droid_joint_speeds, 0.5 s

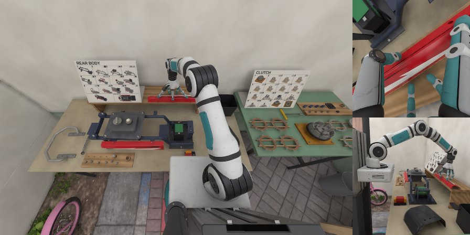R joints -18 53 66 3 68 17, 675 215 209, -13 0 -99, 99 1 -13, 79, tips 0 -48 146, 112 -37 130, 28 38 147, -28 39 147, -110 -36 132. Torso joints 713. Base. Head 0 57. Camera 14 188 906, 54 0 -84, 0 -100 0

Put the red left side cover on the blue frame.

[0.00, 0.02, 0.01, 0.00, -0.03, 0.00, 0.51, 0.000, 0.000, 0.000, 0.000, 0.000, 0.000, 0.000, 0.000, 0.000, 0.000, 0.000, 0.000, 0.000, 0.000, 0.000, 0.000, 0.000, 0.000, 0.000, 0.00, 0.00]
